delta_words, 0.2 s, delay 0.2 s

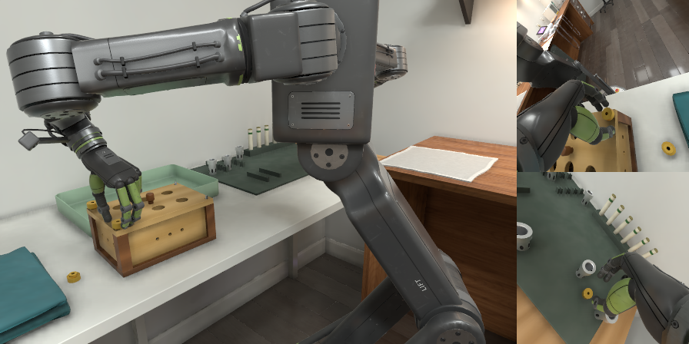R 260 352 1481, 0 100 0, -91 0 42, 35, tips 15 22 124, 24 72 125, 6 72 125, -10 40 66, -21 40 59. L -283 307 673, 0 100 0, -90 0 43, 36, tips 15 -18 125, 24 -70 126, 6 -69 125, -10 -41 63, -21 -39 59. Base. Camera 1192, -1 31 95, 100 3 0

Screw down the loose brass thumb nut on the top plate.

R right 0 tipaway 0t500500500i500500500r500500500l500500500 L up 13 tipaway 0 close 5t500495500i500500500m500500500r500500502l500500501 B500500500
